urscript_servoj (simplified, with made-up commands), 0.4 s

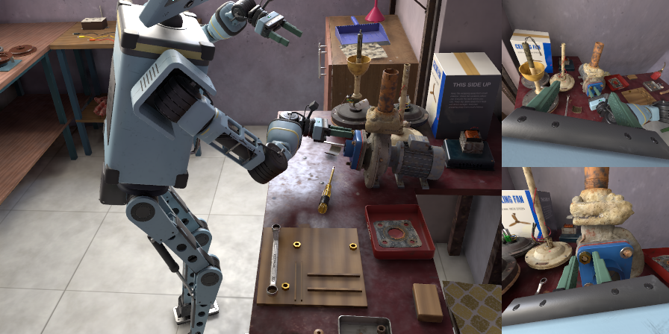R joints 59 6 -72 77 -41 -86 -101, 608 -73 903, 91 -38 -15, -35 -91 21, 27. L joints 65 55 -28 130 -110 57 14, 491 167 1180, 64 -67 -39, -72 -69 0, 90. Torso joints 473. Base. Camera -49 -1456 1773, 18 82 -55, 97 -25 -6
right: servoj([1.0276, 0.1062, -1.2488, 1.3449, -0.7119, -1.5053, -1.7620])
right: rq_move(192)
left: servoj([1.1314, 0.9573, -0.4936, 2.2605, -1.9140, 1.0010, 0.2488])
left: rq_move(46)
set_torso([0.473])
set_base([0.000, 0.000, 0.0000])

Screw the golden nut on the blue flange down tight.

right: servoj([1.1261, 0.1326, -1.3937, 1.3483, -0.5846, -1.5728, -2.3042])
left: servoj([1.1324, 0.9572, -0.4934, 2.2612, -1.9140, 1.0017, 0.2496])
set_base([0.000, 0.000, 0.0001])
